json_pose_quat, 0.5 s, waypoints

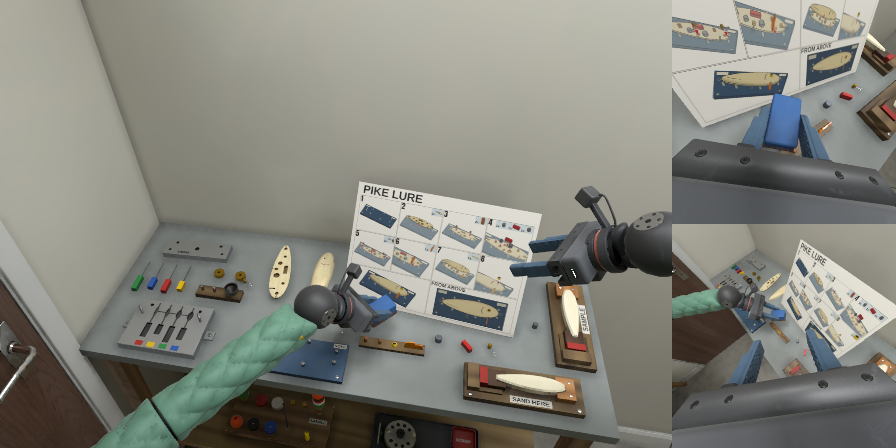R 588 61 1244, 38 66 -64, 87 -49 0, 60. L 680 318 939, 58 -54 -61, -68 -73 0, 40. Base. Camera -58 242 1879, 72 16 -68, 20 -98 -3
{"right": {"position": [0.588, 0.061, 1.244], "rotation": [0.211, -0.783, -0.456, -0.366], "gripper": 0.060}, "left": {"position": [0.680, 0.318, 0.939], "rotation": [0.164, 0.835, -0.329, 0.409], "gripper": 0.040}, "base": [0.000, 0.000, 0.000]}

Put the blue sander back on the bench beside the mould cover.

{"left": {"position": [0.751, 0.510, 0.938], "rotation": [0.051, 0.893, -0.102, 0.435], "gripper": 0.030}}
